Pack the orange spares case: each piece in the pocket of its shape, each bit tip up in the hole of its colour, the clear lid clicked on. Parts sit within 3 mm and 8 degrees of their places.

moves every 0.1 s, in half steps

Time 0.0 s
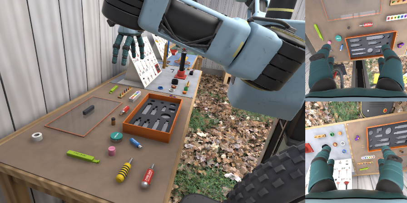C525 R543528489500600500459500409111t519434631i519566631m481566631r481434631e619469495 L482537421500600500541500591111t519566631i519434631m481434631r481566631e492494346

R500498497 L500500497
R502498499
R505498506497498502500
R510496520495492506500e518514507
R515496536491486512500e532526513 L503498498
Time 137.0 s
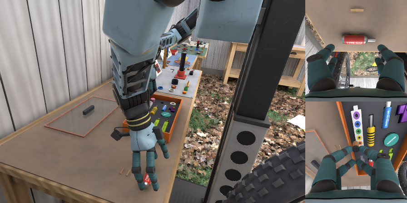C525 R500583445493599487592501460012t518485631i519513631m481507629r481491629e542518518 L510593346535593490529500596098t518557631i519443631m481443631r481558631e502483304

R616528603500478497500
R602530588500482497500
R579526568502486499500e567464552
R558520549502490499500
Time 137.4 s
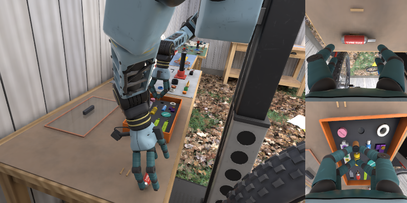C525 R516587459495599486595501470012t518485631i519513631m481507629r481491629e557513530 L510593346534593490529500596098t518557631i519443631m481443631r481558631e502483304

R533512530
R518506517
hold
hold
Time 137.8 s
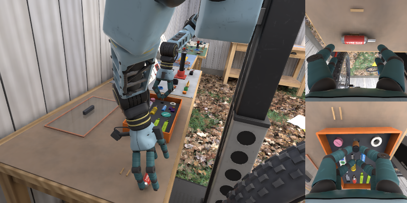C525 R520589463496599487596500472012t518485631i519513631m481507629r481491629e560511532 L510593346534593490529500596098t518557631i519443631m481443631r481558631e502483304

hold
hold
R503506500
R503512500499498498500
R503520500
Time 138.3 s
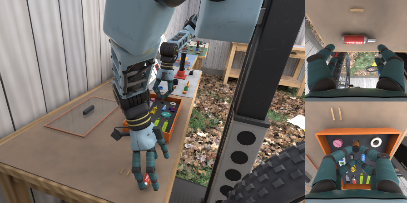C525 R520590463496599487596500472012t518485631i519513631m481507629r481491629e560511532 L510593346534593490529500596098t518557631i519443631m481443631r481558631e502483304

R503526500
R502526499
R502524499
R502516499
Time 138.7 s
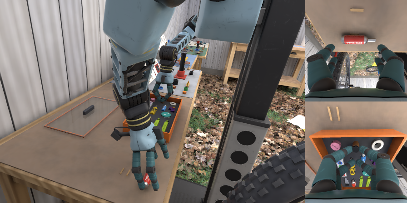C525 R520594463497599486596499473012t518485631i519513631m481507629r481491629e560512531 L510593346534593490529500596098t518557631i519443631m481443631r481558631e502483304

hold
hold
R503500500
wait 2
Rt500502499i500497499 L502506503
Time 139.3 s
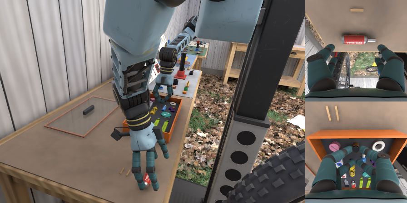C525 R520595463497599486596499473012t518485631i519513631m481507629r481491629e560513531 L510593346534593490529500596098t518557631i519443631m481443631r481558631e502483304

Rt499500500i500501500 L502512503
R502500503t500498500i500502500m500502500r500498500 L502522506
Rt500496500i500504500m500504500r500496500 L503528508501502502500
L503528508
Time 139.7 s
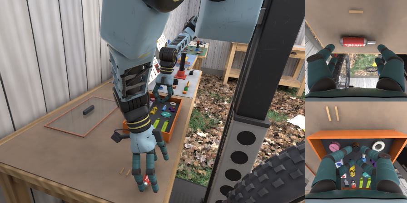C525 R520595463497599486596499473016t518483631i519516631m481508629r481490629e560513531 L510596347534593490529500596098t518557631i519443631m481443631r481558631e500485305

R503496500t500499500m500507501r500496501 L504522505
R502484499m500507501r500495501 L502516503
R500468500500498500500t501500500i500501500m500507502r500495502 Lt500495500i500506500m500505500r500494500
R494452502498490501500 Lt500488500i500512500m500511500r500488500
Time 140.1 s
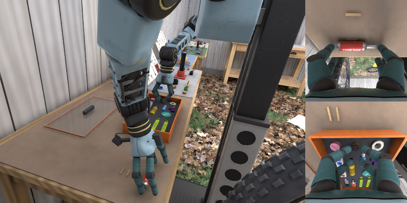C525 R520593463497599486596499473019t518482631i519518631m481515630r481485630e560512532 L510599347534593490530500596096t518556631i519444631m481444631r481557631e498487307

R488444507498478501500t500499500r500497501 L501502502i500512500m500511500r500488500
R475454514496462501500 Lt500497500i500501500m500502500r500499500
R465468517496448501500t500504500i500496500m500497500r500503500 Lt500498501i500507501m500503501r500497501
R451484522494430499500t500503499i500495498m500495498r500505498 Lt500494501i500515501m500509501r500491501
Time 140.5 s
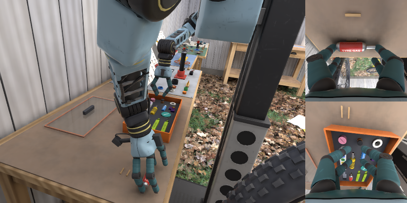C525 R517586465499599484599500489020t518482631i519518631m481517631r481482631e558508534 L510600347534594490530500596085t518550631i519448631m481451632r481549631e498487307

R441492525494418499500t500504500i500496500m500497500r500503500 Lt500490501i500520501m500515501r500484501
R432496529492404499500t500503500i500495499m500495499r500504499
R426498531492394499500t500501501i500499501m500500501r500500501 L501498502t500486500i500521500m500512499r500488499
R420498533490384497500t500503499i500495499m500495499r500505499 L500488513t500485500
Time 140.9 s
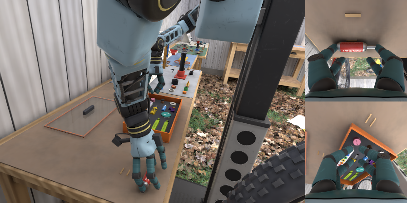C525 R508585469508598482594499535010t519486631i519513630m481513630r481487630e551506533 L510599347534594490530500596082t518550631i519451631m481465633r481534632e498487307

R415498534492378496500t500500501i500501501m500501501r500499501 L496474528
R411500535492374493500t500499500 L491454557t500489500i500518500m500498500r500502500
R411502535492372493500 L486438584t500492500i500514500m500493500r500507500
R411506535494372492500 L480428613t500494500i500511500m500490500r500510500
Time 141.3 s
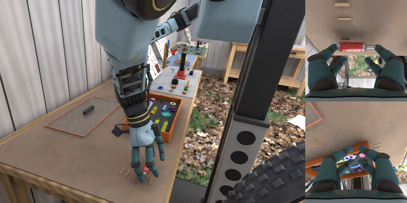C525 R494586474522597488553499584011t519486631i519513631m481513631r481486631e537504526 L509594354534594490529500596082t518549631i519450631m481467632r481532632e497487308

R414508535496372491500m500501500 L476426634499498498500t500495500i500509500m500490500r500510500
R417512533498376491500 L472438652t500494500i500511500m500495500r500505500
R421514532500382493500t500501500 L471454663t500490500i500516500m500503500r500497500
R427516530501390494500 L471472670500498500500t500486501i500521500m500510500r500490500
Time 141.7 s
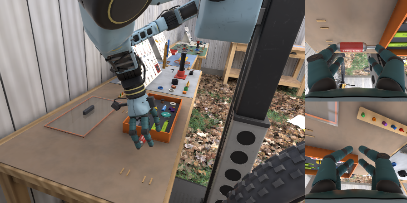C525 R481587479530595502491500600012t519485631i519514631m481514631r481486631e524504515 L504585375534593489529500596083t518550631i519450631m481460632r481540632e486491317

R435516527502400496500 L471484670i500522500r500490500
R444514522503414498500 L473492663
R455514519503426498500 L475496652t500489501i500518501m500499500r500501500
R466510515504444499500 L479504631t500492501i500514501m500494500r500506500
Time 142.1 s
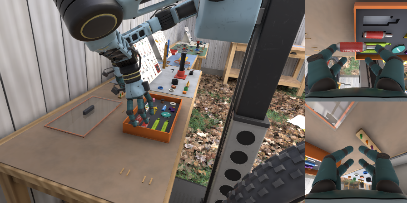C525 R473590483529594516449501586011t519486631i519514631m481514631r481486631e518503504 L500583397534593489528501596082t518549631i519450631m481468632r481531632e475498338

R476508511504460499500 L483512606503498500500t500494500i500511501m500491500r500509500
R488504507503476500500 L488528574t500495500i500509501m500490500r500509500
L494542545t500493500i500511500m500495500r500505500
L497546522t500489501i500517501m500504500r500496500
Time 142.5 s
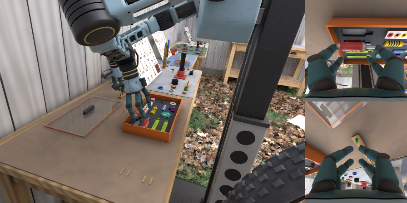C525 R468591485525594523432500573011t519486631i519514631m481514631r481486631e516503501 L497586414535593490528500596083t518549631i519450631m481459632r481540632e472503351

L499542508t500486500i500522499m500511499r500490499
L501528502r500490499
L502516499
Lt500490500i500518500m500499500r500501500
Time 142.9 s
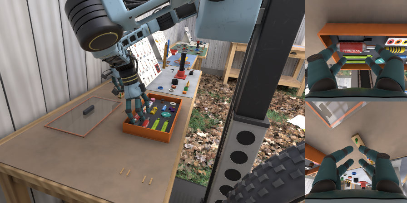C525 R468591485525594524431500572011t519486631i519514631m481514631r481486631e516503501 L497592415535593490527500596082t518549631i519450631m481469631r481531631e473506353

Lt500492501i500514501m500493501r500506501
Lt500494501i500511501m500490501r500510501
Lt500495501i500509501m500490501r500510501
R502498499 Lt500495501i500508501m500493500r500508500
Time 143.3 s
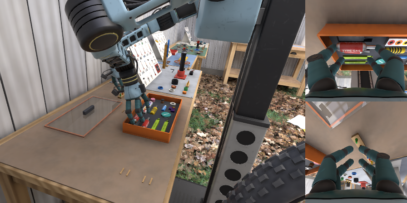C525 R468591485525594524431500572011t519486631i519514631m481514631r481486631e516503501 L497592415535593490527500596083t518550631i519450631m481461632r481539632e473506353

Lt500492501i500513501m500501500r500499500
Lt500487500i500520500m500509499r500490499
Lt500486500i500522500m500512499r500488499
Lt500485500i500524499m500511499r500489499
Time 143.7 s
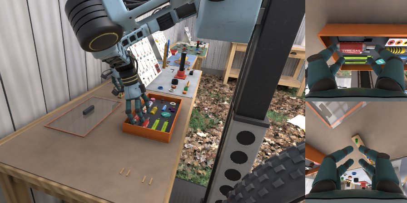C525 R468591485525594524431500572011t519486631i519514631m481514631r481486631e516503501 L497592415535593490527500596082t518549631i519450631m481463632r481536632e473506353

Lt500486500i500523499m500506499r500494499
Lt500489500i500518500m500498500r500502500
Lt500492500i500514500m500492500r500508500
Lt500493500i500512500m500490500r500510500
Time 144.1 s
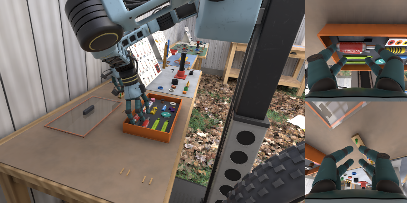C525 R468591485525594524431500572011t519486631i519514631m481514631r481486631e516503501 L497592415535593490527500596082t518549631i519450631m481467631r481532631e473506353

Lt500494500i500510500m500490500r500510500
L502502499t500495500i500508500m500492500r500508500
L502506496t500492501i500513501m500499501r500501501
L502512496498500501500t500489501i500519501m500507500r500493500
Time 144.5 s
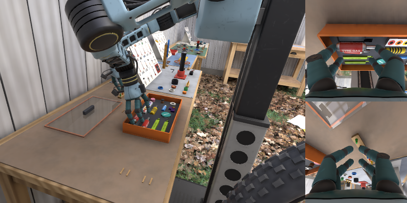C525 R468591485525594524431500572011t519486631i519514631m481514631r481486631e516503501 L497592415535593490527500596083t518549631i519449630m481458631r481541631e473506353

L501516494t500486501i500524500m500513500r500487500
L500518497t500485500m500512499r500488499
L502518499t500486500m500507499r500493499
L502514499t500489500i500518500m500498500r500502500
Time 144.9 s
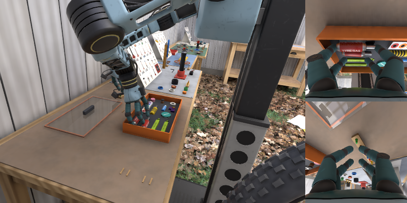C525 R468591485525594524431500572011t519486631i519514631m481514631r481486631e516503501 L496595415534593490527501596082t518548631i519450631m481470631r481529631e474507353

Lt500492501i500514501m500492501r500508501
Lt500493501i500512501m500490501r500510501
Lt500494500i500510500m500490500r500510500
Lt500495501i500509501m500493500r500507500
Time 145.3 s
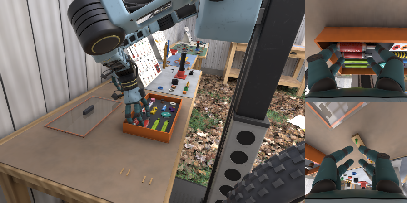C525 R468591485525594524431500572011t519486631i519514631m481514631r481486631e516503501 L496596414534593490527500596083t518549631i519450631m481462632r481538632e474507353

Lt500491501i500514501m500501500r500499500
Lt500487500i500521500m500509499r500491499
R501504502 Lt500493500i500510501m500505500r500495500
R501516502 L501500502t500500499i500499500m500498500r500502500
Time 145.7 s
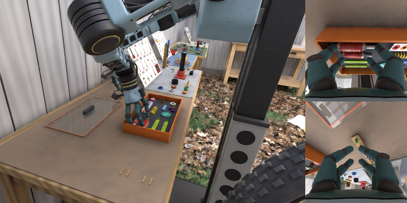C525 R468591485525594524431500572011t519486631i519514631m481514631r481486631e516503501 L496596414534593490527500596082t518549631i519450631m481465631r481535631e474507353

R501526502500502500500t500505500i500495500m500495500r500505500 Lt500503500i500497500m500492500r500508500
R502534499 Lt500505500i500496500m500491500r500509500
R503530500t500505500i500494500m500495500r500505500 Lt500507501i500493500m500485500r500516500
R503520500t500505500i500494500m500495500r500505500 Li500497500
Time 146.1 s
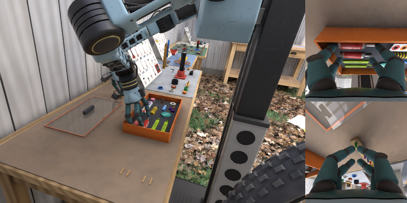C525 R468596485526594523432501573002t519491631i519509631m481510631r481490631e516506497 L496596415534593490527501596092t518554631i519446631m481455632r481544632e474507354

Rt500503500i500497500m500495500r500505500 L503490500t500501500i500499500
Rt500501500i500498499m500497500r500503500 L502476499t500498500i500501500m500496499
Rt500502499i500495498m500499499r500501499 L497456500500504500500
L490436503501512502500
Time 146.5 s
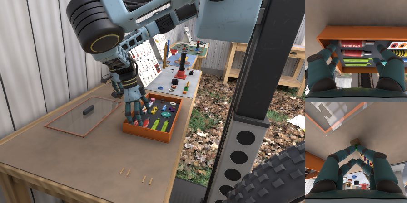C525 R468597485525594523432500573001t519491632i519509632m481507631r481493631e516506496 L496593415534593490528501596093t518555631i519446631m481447631r481553632e473506353

Ri500496498 L470432507502526506500
L448442512503542508500
R503498500 L425460517504558512500t500488500i500512500m500512500r500489500
R502496499 L406478521508574514500
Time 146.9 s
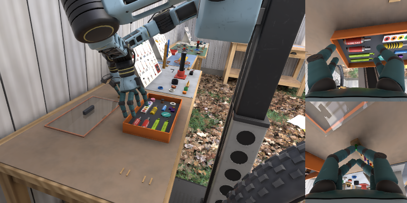C525 R468597485525594523432500573001t519492631i519509632m481507631r481493631e516506496 L490585416528595486544500590088t518552631i519447631m481448631r481552632e471501354

R500490500 L388488525512588516500t500488500i500512500m500512500r500490500
R502480499 L374494526516598518500t500488500i500512500m500512500r500490500
R509470496 L365496527519604515500t500488500i500512500m500512500r500489500
R521460484 L361498528521608514500t500488500i500512500m500512500r500489500
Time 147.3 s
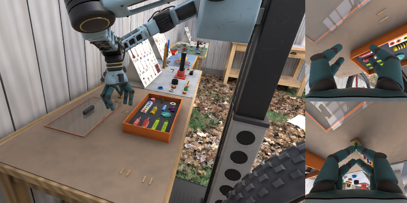C525 R468595485525594523432500573001t519492631i519509632m481507631r481493631e516505498 L471583420513598483581499559057t518536631i519463631m481463631r481539632e468497360

R542448466 L362498527524608512500t500488500i500512500m500512500r500489500
R569434445 L365498524524604509500t500489500i500512500m500512500r500488500
R594430426500500500500 L374498523523596507500t500495500i500505500m500505500r500488500
R614438409 L388498517521586504500t500496500i500506500m500505500r500494500
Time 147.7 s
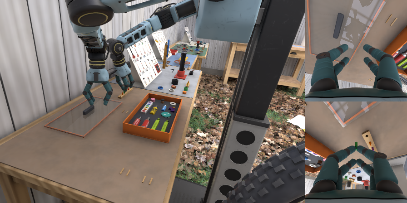C525 R476586478524594524431499573001t519492631i519509632m481507631r481493631e518501507 L450583424502600491600499507032t518523631i519475631m481476631r481526632e468495362

R625456400499498498500 L408498515517570502500i500502500r500497499
R628474398 L430498510513554500500t500497499i500504499m500504499r500498499
R622492402 L453498508510536500500t500499500i500501500m500501500
R609508412 Li500502500m500501500
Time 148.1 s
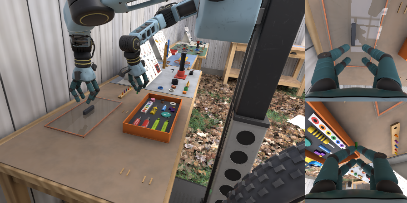C525 R492581465523594524431499572001t519492631i519509632m481507631r481493631e520501510 L438583426500600498597499477027t518521631i519478631m481478631r481522631e468495365

R585518430 Lr500499500
R558524454
R533522475
hold
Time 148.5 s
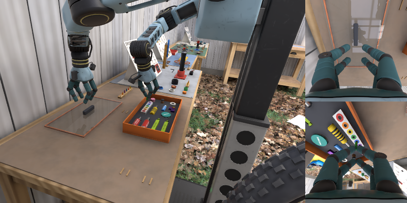C525 R505584454524594524431500572001t519492631i519509632m481507631r481493631e520505507 L436583426500600500596500471026t518521631i519479631m481479631r481521631e468495365

hold
R504502499
hold
hold
R502506499
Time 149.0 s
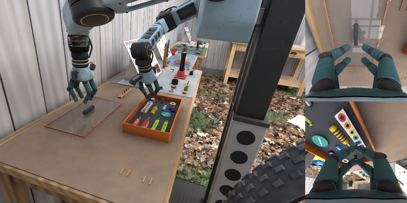C525 R506585454525594523431500572001t519492631i519509632m481507631r481493631e520505506 L436583426500600500596500471025t518521631i519479631m481479631r481521631e468495365

R502512499
R503522498
R503528498502498499500
R503530498
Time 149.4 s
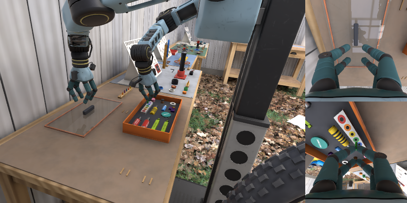C525 R506588454525594524431500572001t519492631i519509632m481507631r481493631e520507505 L436583426500600500596500471025t518521631i519479631m481479631r481521631e468495365

R503526498
R503516500500500500500
R503508500
hold
